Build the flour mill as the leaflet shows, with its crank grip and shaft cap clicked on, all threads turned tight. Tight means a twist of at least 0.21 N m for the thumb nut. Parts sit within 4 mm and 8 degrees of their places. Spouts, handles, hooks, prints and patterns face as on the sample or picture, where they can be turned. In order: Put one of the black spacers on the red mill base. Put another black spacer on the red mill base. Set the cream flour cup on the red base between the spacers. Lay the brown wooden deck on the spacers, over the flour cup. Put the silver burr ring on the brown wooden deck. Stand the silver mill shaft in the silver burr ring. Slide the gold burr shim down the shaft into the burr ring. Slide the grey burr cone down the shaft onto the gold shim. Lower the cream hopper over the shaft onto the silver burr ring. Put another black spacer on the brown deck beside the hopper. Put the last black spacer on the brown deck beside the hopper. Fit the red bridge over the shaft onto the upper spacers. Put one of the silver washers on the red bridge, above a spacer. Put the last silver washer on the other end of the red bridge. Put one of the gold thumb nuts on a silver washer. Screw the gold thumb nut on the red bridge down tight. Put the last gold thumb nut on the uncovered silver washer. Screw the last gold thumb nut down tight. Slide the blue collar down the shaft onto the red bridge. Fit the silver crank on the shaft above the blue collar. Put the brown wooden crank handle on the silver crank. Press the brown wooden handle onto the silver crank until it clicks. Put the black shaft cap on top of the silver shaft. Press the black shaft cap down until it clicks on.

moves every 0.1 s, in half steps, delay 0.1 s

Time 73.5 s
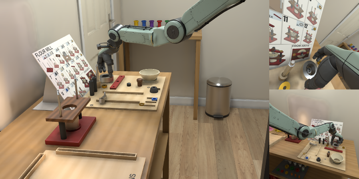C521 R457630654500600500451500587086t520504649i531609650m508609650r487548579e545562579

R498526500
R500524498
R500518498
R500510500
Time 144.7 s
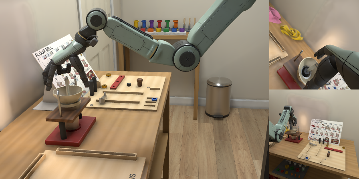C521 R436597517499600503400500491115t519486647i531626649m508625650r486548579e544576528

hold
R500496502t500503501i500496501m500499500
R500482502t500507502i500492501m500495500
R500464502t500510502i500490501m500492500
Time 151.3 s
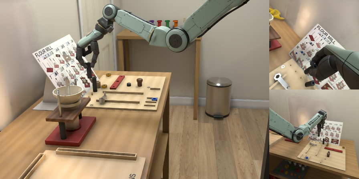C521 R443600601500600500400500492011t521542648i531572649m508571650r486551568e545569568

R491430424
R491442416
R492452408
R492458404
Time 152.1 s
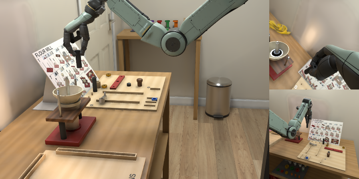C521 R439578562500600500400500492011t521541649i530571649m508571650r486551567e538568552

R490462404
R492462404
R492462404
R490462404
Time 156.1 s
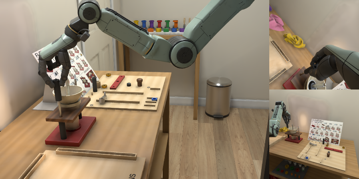C521 R432589496498600506400498491011t520541649i530571649m507571650r486551567e538570517

R500550500
R500534500
R500524502
R502518502
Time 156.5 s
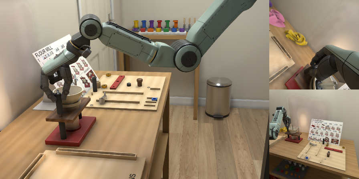C521 R432600496497600506400498491011t520541649i530571649m507571650r486551567e542574517

R500510500
hold
hold
hold
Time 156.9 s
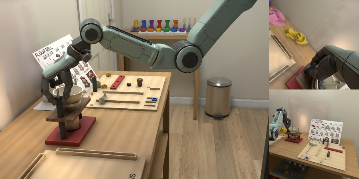C521 R432603496497600506400498491011t520541649i530571649m507571650r486551567e543574518

Rt499506498i500498499m500496498
R502500500t500501500i500499500m500499500
Rt500499500i500501500m500501500
hold
Rt500499500i500501500m500501500
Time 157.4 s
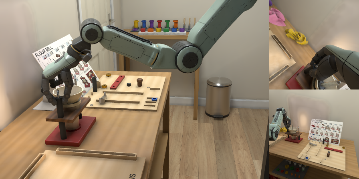C521 R432603496497600506400498491014t520539649i531572649m507572651r486551567e543574518

Ri500501500m500501500
Rt500495500i500506500m500505500r500500501
Rt500492500i500511500m500511499r500498506
Rt500492499r500499506
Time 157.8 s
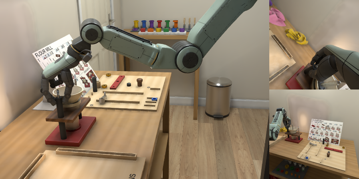C521 R432603496497600506400498491021t519536649i531577649m507576651r486551568e543574518

Rt500495500i500505501m501505500r500499507
R500498500t500499500i500500501m501500500r500499506
R500484500i500498500r500498505
R500464502r500499503
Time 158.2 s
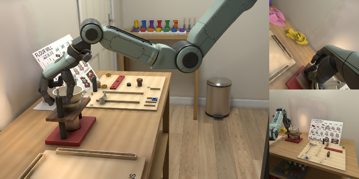C521 R432602496497600506400498491034t519530649i531583650m508583650r486549577e543574518

R500436506
R501414514
R504410536498502500500
R508424562
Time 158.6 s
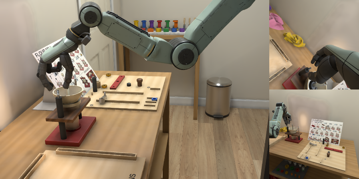C521 R432587498497600506400497491032t519531649i531582650m508582650r486548579e539571518

R507454586498504498500
R508484600
R510510606500504498500
R510522604500506498500
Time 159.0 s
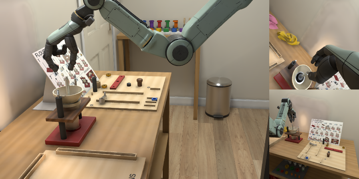C521 R435579518497600505400498494032t519531649i531582650m508582650r486548579e537570526

R510526604498506498500
R512528601
R510530602500504500500
R510528602500506500500
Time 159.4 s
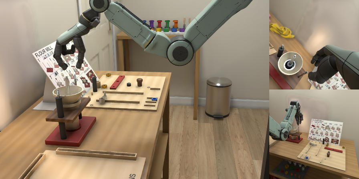C521 R437585540498600504400498497032t519531649i531582650m508582650r486548579e540573537

R510528602498506500500
R510528602498504500500
R512528603500504498500
R512528603500506498500
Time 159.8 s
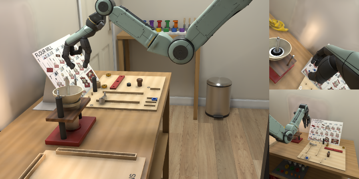C521 R439592563499600502400499501032t519531649i531582650m508582650r486548579e544575547

R510528602
R508528602500504500500
R510526602498506500500
R510526602
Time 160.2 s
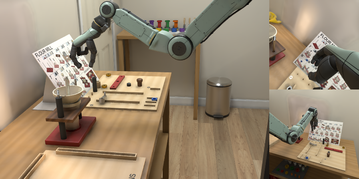C521 R442598586500600501400500505032t519531649i531582650m508582650r486548579e545574557

R512528601500504500500
R510528598500506500500
R509536586
R508544570500504500500
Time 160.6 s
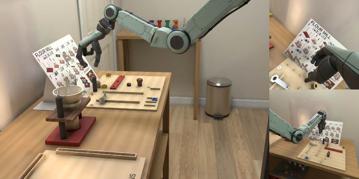C521 R444604608500600500400500508032t519531649i531582650m508582650r486548579e546570567

R505552548
R502552528
R501544510
R500534502
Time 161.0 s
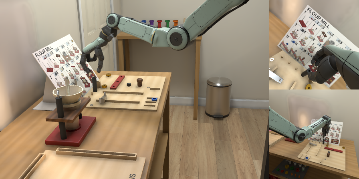C521 R445616617501600499400501509032t519531649i531582650m508582650r486548579e547568573

R500520500
hold
hold
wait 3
R502508500
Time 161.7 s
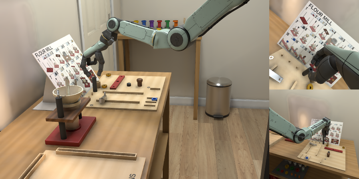C521 R445619618500600500400500509032t519531649i531582650m508582650r486548579e547569573

R502518500
R500526500
R500530500
R500526500
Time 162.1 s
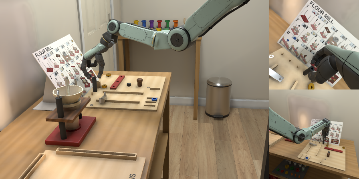C521 R445623618500600500400500510032t519531649i531582650m508582650r486548579e547569572

R502518500
R500508500
R502504500
hold
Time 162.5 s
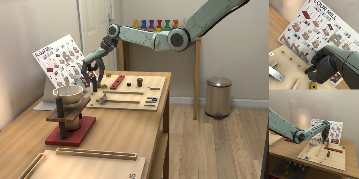C521 R445627618500600500400500510032t519531649i531582650m508582650r486548579e548569572

R500500500
Rt500501500i500499500m500498500
Rt500505500i500496500m500495500
Rm500495500
Rt500504500i500496500m500495500
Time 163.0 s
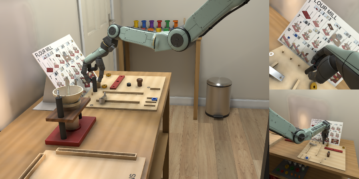C521 R445627618500600500400500510029t519532649i531580650m508580650r486548579e548569572

Rt500504500i500496500m500495500
Rt500504500i500496500m500495500
Rt500504500i500496500m500495500
Rt500504500i500496500m500495500
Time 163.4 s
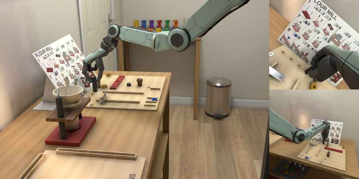C521 R445627618500600500400500510018t520538649i531575650m508574650r486548579e548569572

Rt500499500i500496500m500500499
Rt500502499i499500500m500498499
Rt500509497i499498499m499495498r500500499
Rt501516496i499496499m499492498r500500496
